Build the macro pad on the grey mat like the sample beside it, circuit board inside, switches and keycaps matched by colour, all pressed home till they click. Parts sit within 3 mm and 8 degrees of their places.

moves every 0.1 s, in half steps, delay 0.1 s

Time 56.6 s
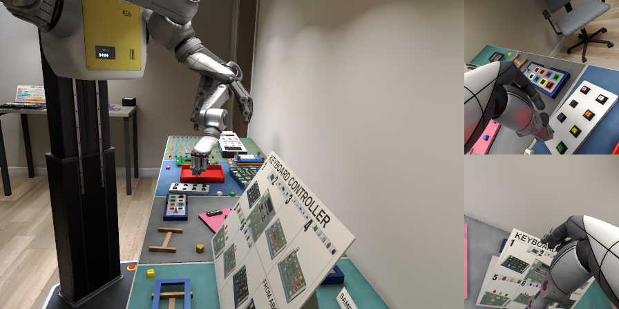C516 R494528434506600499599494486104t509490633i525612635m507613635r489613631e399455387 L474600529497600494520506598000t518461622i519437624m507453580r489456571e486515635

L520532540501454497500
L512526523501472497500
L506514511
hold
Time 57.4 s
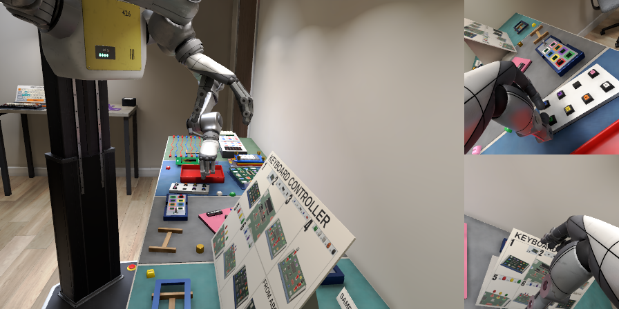C516 R494528434506600499599494486104t509490633i525612635m507613635r489613631e399455387 L477606534500600494498506600000t518461622i519437624m507453580r489456571e471523642

L498530501
L498524501
L498512501
L498504501
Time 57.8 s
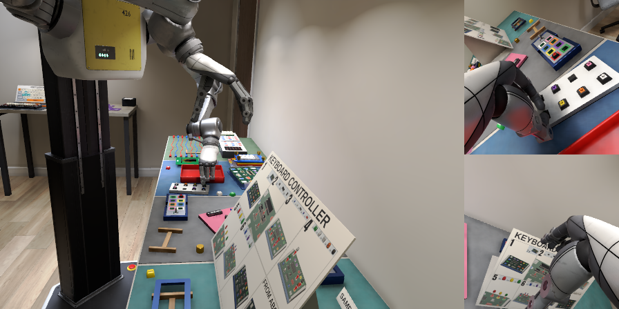C516 R494528434506600499599494486104t509490633i525612635m507613635r489613631e399455387 L477611534500600494498506600000t518461622i519437624m507453580r489456571e470525641

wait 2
Lt500499500i500501500
Lt500496500i500505500
hold
Lt500496501i500502500
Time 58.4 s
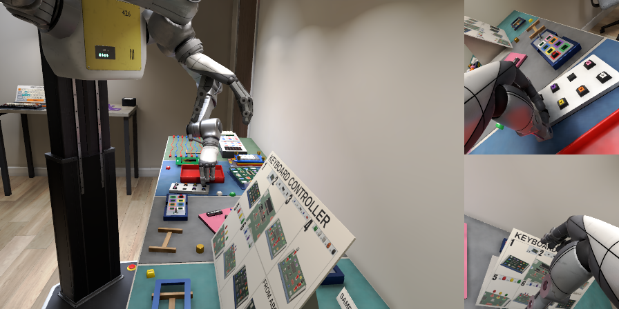C516 R494528434506600499599494486104t509490633i525612635m507613635r489613631e399455387 L477612534500600494498506600000t518459622i519439624m507453580r489456571e470525641

Lt499500500i501502499
Lt500498498i501505497m500500498r500500498
Lt500497498i501506497m500500496r500500497
Lt500495498r500500497
L498498501t500495499m500500497r500500497
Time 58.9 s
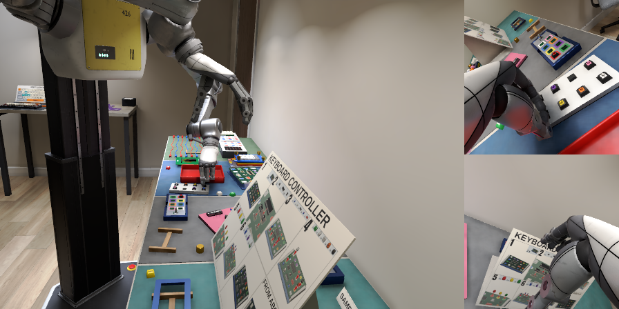C516 R494528434506600499599494486104t509490633i525612635m507613635r489613631e399455387 L477612534500600494498506600000t518458622i519441624m507453577r489456569e470525641

L498496501m500500497r500500497
L498494501t500495498m500500497r500500497
L498490501t500496498i501505498m500500497r500499497
L498484501m500500497r500499497
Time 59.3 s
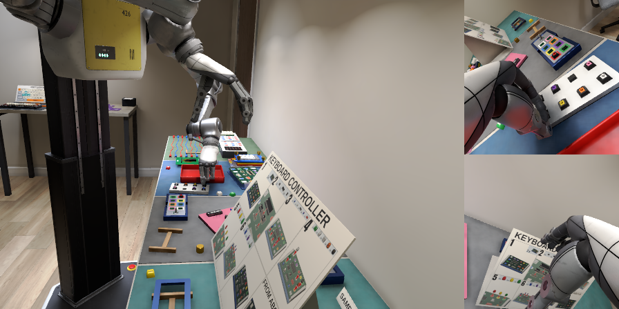C516 R494528434506600499599494486104t509490633i525612635m507613635r489613631e399455387 L477611534500600494498506600000t518457622i520442623m507453573r489456564e470525641

L498476501
L497468497500502500500m500499497r500499498
L485458482500518500500
L474454467500540500500
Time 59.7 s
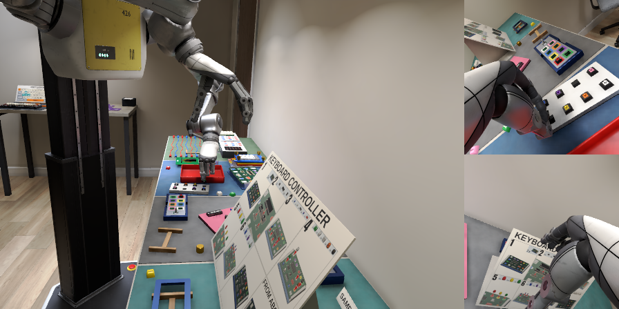C516 R494528434506600499599494486104t509490633i525612635m507613635r489613631e399455387 L476605533500600494502506600000t518457622i520443623m507452569r489454562e474521641

L463462453498560501500
L458476445497570503500
L454488440497576503500
L452492438499578503500
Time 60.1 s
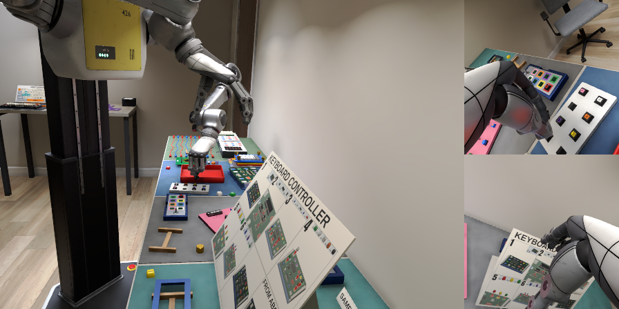C516 R494528434506600499599494486104t509490633i525612635m507613635r489613631e399455387 L469600524497600493540507591000t518457622i520443623m507452569r489454561e491513630

L450496439499580504500
L450498441499578504500
L461502448501570504500e571398250
L467508454503562501500e530434296
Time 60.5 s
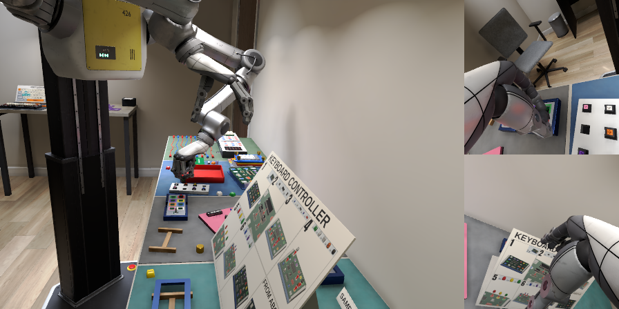C516 R494528434506600499599494486104t509490633i525612635m507613635r489613631e399455387 L459600512492599494582510557000t518457622i520443623m507452569r489454561e515498592

L469514460503552501500e499488361
L468518469501544502500e484530421
L476516481501530502500e484536459
L489508493
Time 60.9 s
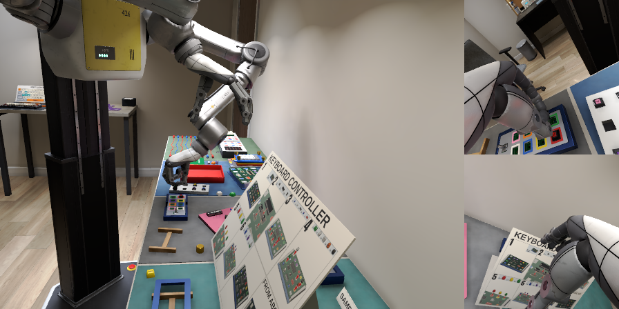C516 R494528433506600500599494486104t509490633i525612635m507613635r489613631e399455387 L454603504490599498596511526000t518457622i520443623m507452569r489454561e517493562

L496502499
hold
hold
L498512501501498504500
L497526503500494506500
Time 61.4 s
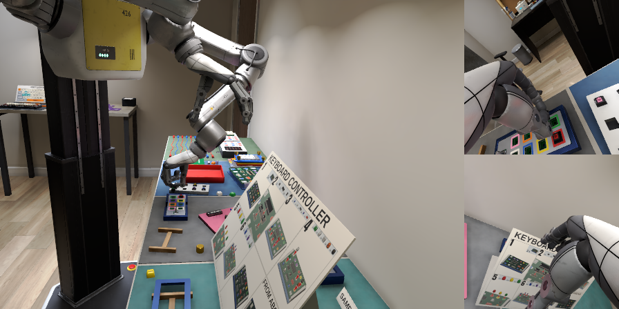C516 R494528434506600499599494486104t509490633i525612635m507613635r489613631e399455387 L453604503489599498597511523000t518457622i520443623m507452569r489454561e516496560

L495526504
L497518503
L501510502
L501508502500500500500
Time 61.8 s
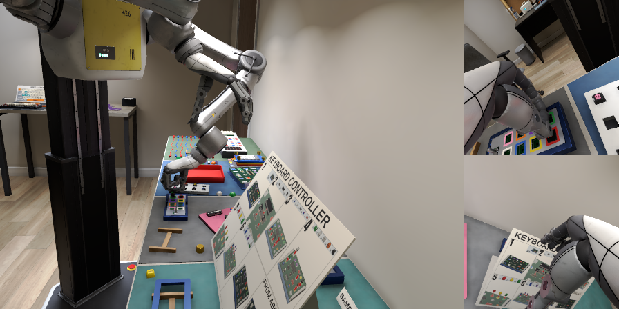C516 R494528434506600499599494486104t509490633i525612635m507613635r489613631e399455387 L453609504486599498596514525000t518457622i520443623m507452569r489454561e514502562

L501504502
hold
L498500501
L496500499
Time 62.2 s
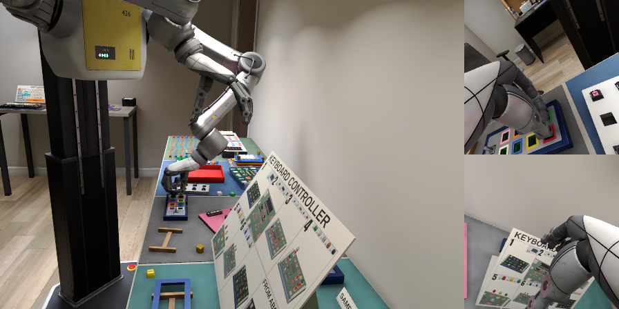C516 R494528434506600499599494486104t509490633i525612635m507613635r489613631e399455387 L453610504486599498596514525000t518457622i520443623m507452569r489454561e514502563

L497500499506500500500
L499502498515502499500
L499508498525502500500
L499514496532502500500e484508440
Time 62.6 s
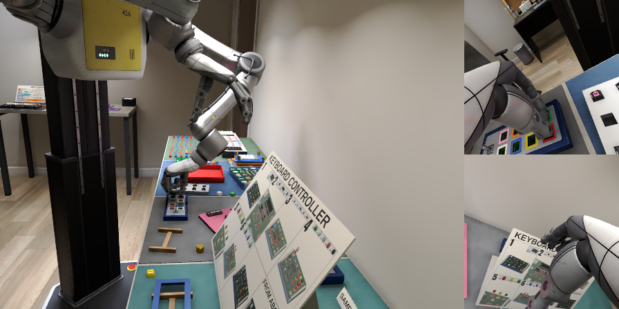C516 R494528434506600499599494486104t509490633i525612635m507613635r489613631e399454387 L453611504486599505596512526000t518457622i520443623m507452569r489454561e513503558

L499520498523502501500
L498524501
L499524503
hold
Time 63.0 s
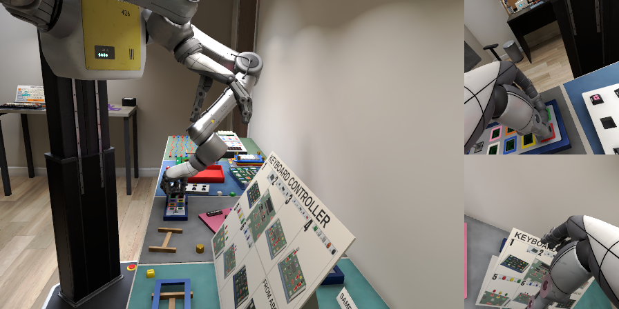C516 R494528434506600499599494486104t509490633i525612635m507613635r489613631e399455387 L453611504486597518596509526000t518458620i520443622m507452569r489454561e512503552

hold
hold
L501506502
L501492502497500499500
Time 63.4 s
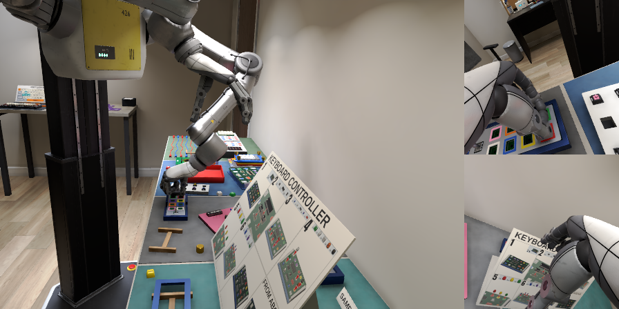C516 R494528434506600499599494486104t509490633i525612635m507613635r489613631e399455387 L453611504486597518596509526000t519458620i520442622m507452569r489454561e512503552

L499484503488498496500t500496500i500504499
L497478505479498494500t500498500i500503499m500500501r500500501
L496474508474498492500i500502499m500500502r500500502
L498468511474496492500t500499500m499500504r500501503e519458525
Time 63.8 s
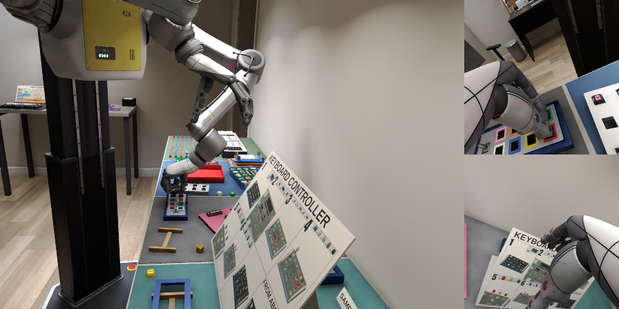C516 R494529433506600500599494486104t509490633i525612635m507613635r489613631e399455387 L453609503488599511596508526000t518457622i519443623m507452569r489454562e514500555

L505462521483482493500m499501504r500501503e522454539
L512460534493464498500t500502500i500498500m500501504r500501503e518478591
L514470546498446501500t499504501i499495501m500499505r500501506e499534665
L516482554498438501500m500499504r500501506e469574707
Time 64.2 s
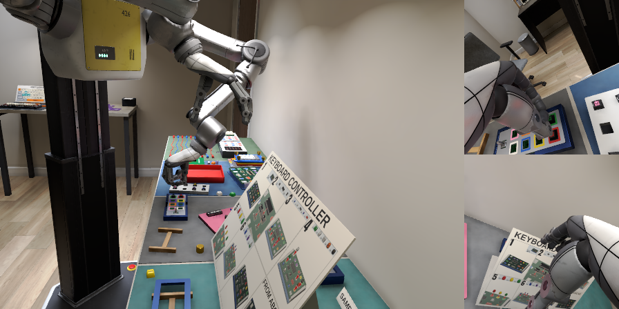C516 R494528433506600500599494486104t509490633i525612635m507613635r489613631e399455387 L455602506493600498593508537000t518457622i519442623m507453574r489455565e518492565

L512494542497456499500t500502500m500499504
L506498519
Lm500500502
hold
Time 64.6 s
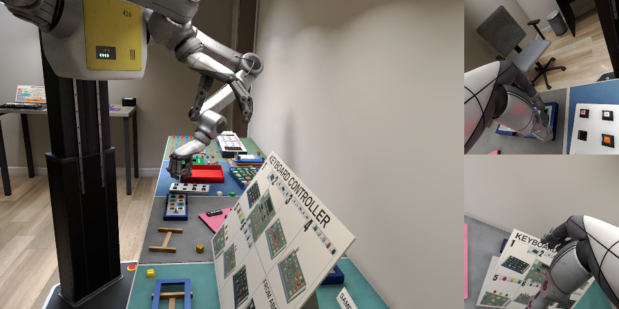C516 R494528435506600499599494486104t509490633i525612635m507613635r489613631e399455387 L458599514494600495578508562000t518461622i519437624m507452579r489456571e513502594

hold
hold
hold
L505498520500478500500
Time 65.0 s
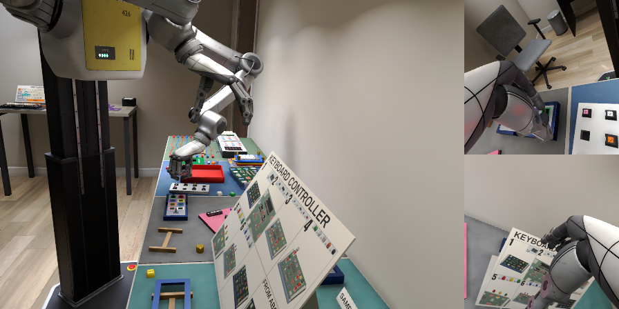C516 R494529433506600500599494486104t509490633i525612635m507613635r489613631e399455387 L458600513494600495578508562000t518461622i519437624m507453579r489456571e513502594

L512498536500456500500
L522500558502434499500
L528500569501422497500
L531506572501416497500
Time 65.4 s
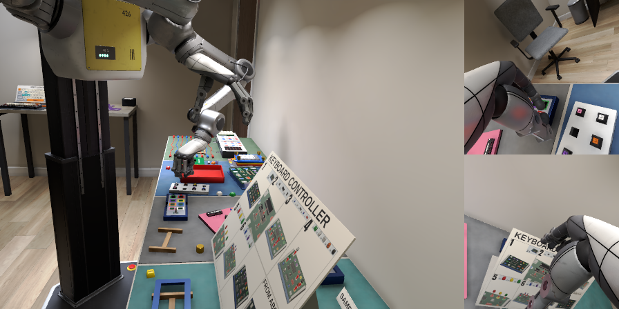C516 R494528434506600500599494486104t509490633i525612635m507613635r489613631e399455387 L461599521495600495553507585000t518461622i519437624m507453579r489456571e496514623

L530516570501418497500
L523526556501434497500
L517532538501454496500
L509524520501476496500
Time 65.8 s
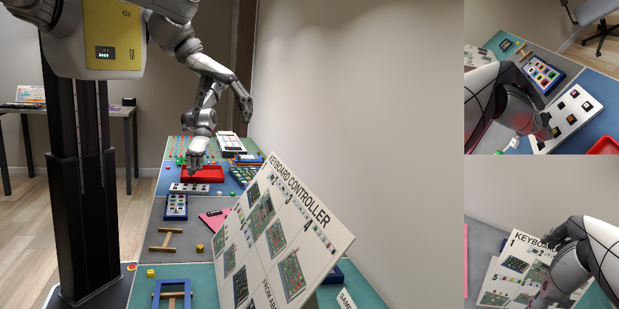C516 R494528434506600499599494486104t509490633i525612635m507613635r489613631e399455387 L467603533498600494505506600000t518461622i519437624m507453579r489456571e470523643

L503512508501490497500
hold
hold
L498514501
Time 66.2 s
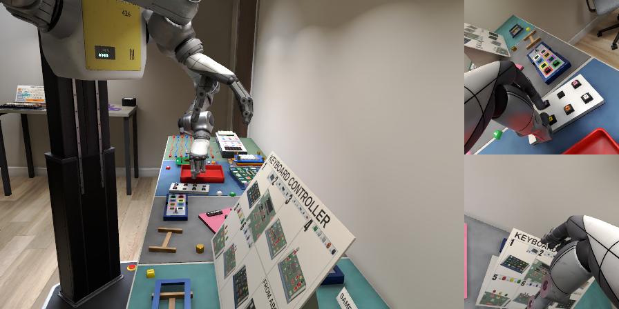C516 R494528434506600499599494486104t509490633i525612635m507613635r489613631e399455387 L468605534500600495498505600000t518461622i519437624m507453579r489456571e466525644

L498528501499498498500
L496530501
L496522501
L498512501
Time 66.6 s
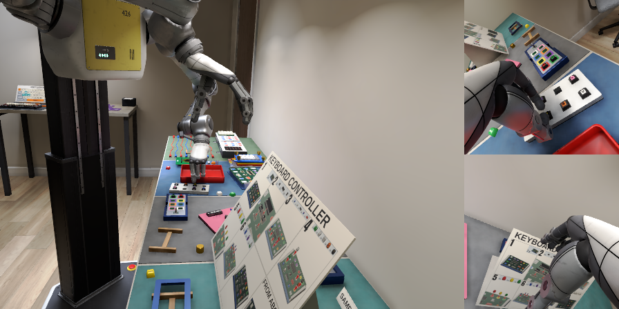C516 R494528434506600499599494486104t509490633i525612635m507613635r489613631e399455387 L468610535500600494497506600000t518461622i519437624m507453579r489456571e464528643

hold
hold
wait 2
Lt500499500i500502499
Lt501496500i501506499
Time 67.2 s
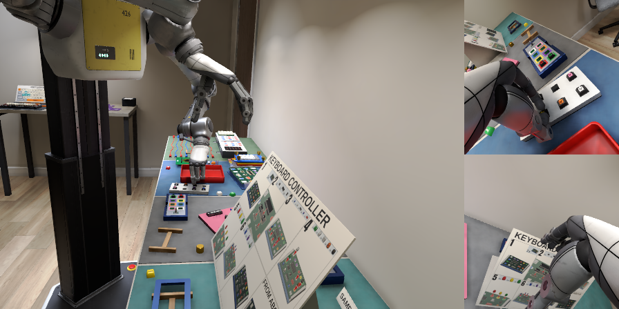C516 R494528434506600499599494486104t509490633i525612635m507613635r489613631e399455387 L468611535501600494497506600000t518461622i519437624m507453579r489456571e463528643

Li501505500
Lt501496500i500500499
Lt500499500i500502499
Lt500497499i501505498m500500499r500500498
